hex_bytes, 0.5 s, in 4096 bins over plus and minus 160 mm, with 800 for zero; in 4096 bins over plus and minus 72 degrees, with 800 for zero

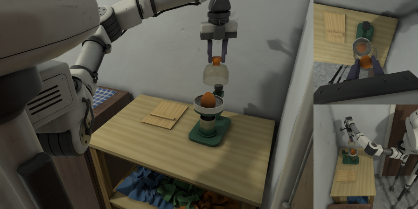R 187 265 748, 2 100 1, 99 -2 -12, 32. Base. Camera 593, -3 50 87, 100 7 0

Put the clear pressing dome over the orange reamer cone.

7E673E919800800800CB2800800800
